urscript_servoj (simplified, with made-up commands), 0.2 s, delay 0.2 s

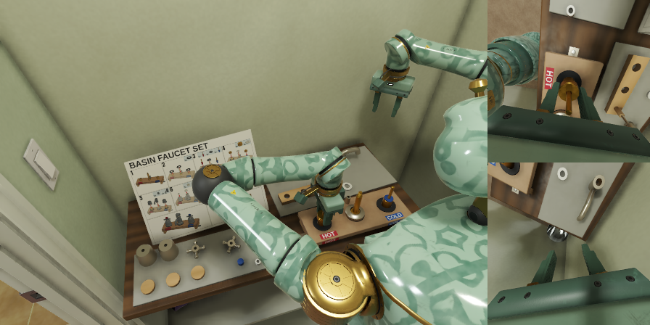R joints 120 26 -102 68 -111 116 -129, 595 -192 1080, 0 0 -100, 76 65 0, 49. L joints 107 35 -100 130 -119 98 153, 359 112 942, 0 0 -100, 100 -2 0, 36. Torso joints 282. Base. Camera -97 381 1675, 71 -9 -70, -23 -97 -10
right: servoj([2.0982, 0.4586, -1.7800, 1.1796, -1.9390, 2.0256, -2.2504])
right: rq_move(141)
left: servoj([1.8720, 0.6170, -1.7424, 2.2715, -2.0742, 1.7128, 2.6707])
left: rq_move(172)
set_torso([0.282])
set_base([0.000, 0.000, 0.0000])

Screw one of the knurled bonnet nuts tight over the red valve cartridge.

right: servoj([2.1018, 0.4584, -1.7802, 1.1805, -1.9390, 2.0284, -2.2508])
left: servoj([1.9790, 0.5992, -1.8468, 2.2737, -1.9813, 1.5947, 1.8377])
left: rq_move(202)
set_torso([0.280])
set_base([0.000, 0.000, 0.0002])
